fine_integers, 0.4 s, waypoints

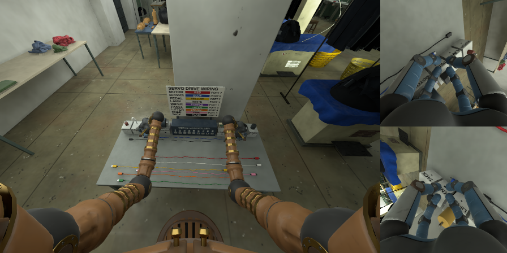R 739 -418 129, 20 -60 -77, 46 75 -46, 23, tips 0 -21 179, 21 0 180, 0 21 179, -24 0 179. L 760 377 144, 22 59 -77, -43 77 47, 22, tips 0 21 179, 21 0 179, 0 -21 179, -22 0 180. Base. Head 0 50. Camera 115 0 972, 64 0 -77, 0 -100 0
73922,-41803,12879,5629,26119,-8222,2270,0,-2128,17909,2122,7,17951,-42,2103,17942,-2379,-14,17934,76021,37663,14448,-5017,26239,8164,2215,0,2102,17918,2135,-31,17942,34,-2073,17950,-2181,18,17970,0,0,0,-7,8719

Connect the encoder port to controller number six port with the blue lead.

74703,-41000,10488,115,25992,-6610,679,0,-1323,17906,1195,7,17858,-42,1191,17858,-1432,-14,17848,76982,36735,11415,590,25969,6562,542,0,1253,17899,1196,-31,17830,34,-1136,17838,-1172,17,17864,-17,1,3,-3,8721
